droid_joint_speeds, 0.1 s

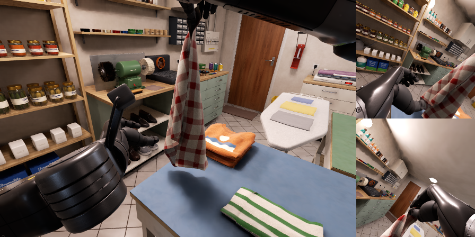R joints 150 29 -103 92 45 -95 77, 553 -223 1395, 68 -44 -59, 49 -32 81, 0, tips 16 38 125, 22 51 126, 3 49 126, -13 47 122, -28 49 109. L joints 87 12 -63 121 20 -99 135, 488 -84 1136, 52 -74 -43, -84 -54 -8, 50, tips 15 -14 124, 21 -79 125, 4 -79 125, -13 -80 121, -28 -81 110. Torso joints 228. Base. Head -20 20. Camera 135 -33 1347, 84 -32 -43, -34 -94 4

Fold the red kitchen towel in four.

[-0.02, -0.21, -0.07, -0.21, -0.06, -0.27, 0.12, 1.00, 0.000, 0.000, 0.000, 0.000, 0.000, 0.000, 0.000, 0.000, 0.000, 0.000, 0.000, 0.000, 0.000, 0.000, 0.000, 0.01, -0.24, -0.02, -0.10, -0.08, -0.27, 0.39, 0.48, 0.000, 0.000, 0.000, 0.000, 0.000, 0.000, 0.000, 0.000, 0.000, 0.000, 0.000, 0.000, 0.000, 0.000, 0.000, -0.001, 0.000, 0.000, 0.00, 0.00, 0.00]
